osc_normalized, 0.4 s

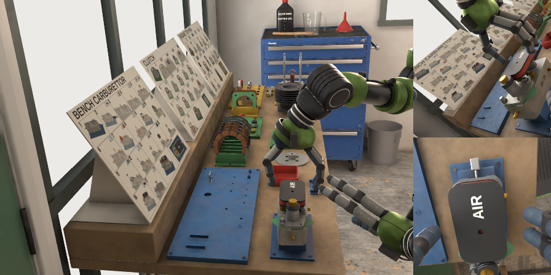R 441 -51 122, 0 0 -100, -98 21 0, 82, tips 0 -50 145, 12 48 147, -12 49 147. L 380 136 163, 56 -83 6, -51 -40 -76, 126, tips 0 75 145, 12 -74 147, -12 -74 147. Base. Camera 622 869 608, 1 -93 -37, -100 1 -6

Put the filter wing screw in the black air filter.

[0.265, -0.338, 0.006, 0.008, 0.015, -0.097, 0.15, 0.000, 0.101, 0.000, 0.000, -0.089, 0.000, 0.000, -0.098, 0.000, 0.000, 0.000, 0.000, 0.000, 0.000, 0.000, -1.00, 0.000, 0.000, 0.000, 0.000, 0.000, 0.000, 0.000, 0.000, 0.000, 0.000, 0.000, 0.000]
